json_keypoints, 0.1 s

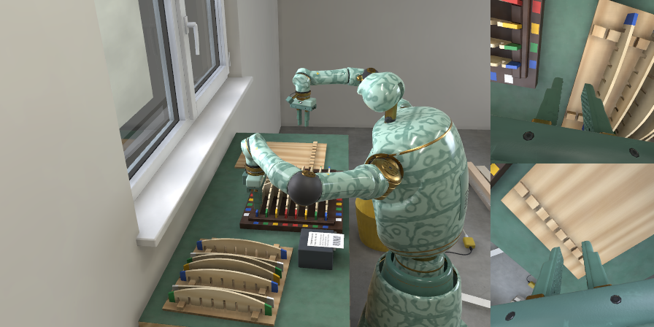R 589 -347 181, 0 0 -100, 98 -18 0, 25. L 505 331 163, 0 0 -100, -23 97 0, 25. Base. Camera -97 1543 1001, 42 -79 -45, -90 -44 -6
{"right": {"points": [589.4, -347.2, 301.1, 566.9, -342.5, 181.2, 611.0, -350.8, 181.0]}, "left": {"points": [505.4, 331.1, 282.8, 499.7, 353.2, 162.9, 510.2, 309.5, 162.8]}, "base": [0.0, 0.0, 0.000]}

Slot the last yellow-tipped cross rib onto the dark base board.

{"right": {"points": [589.6, -347.4, 300.8, 566.9, -342.7, 181.0, 611.0, -351.0, 180.7]}, "left": {"points": [507.0, 384.8, 279.2, 500.6, 408.2, 159.5, 510.7, 364.5, 158.9]}, "base": [0.0, 0.1, 0.000]}
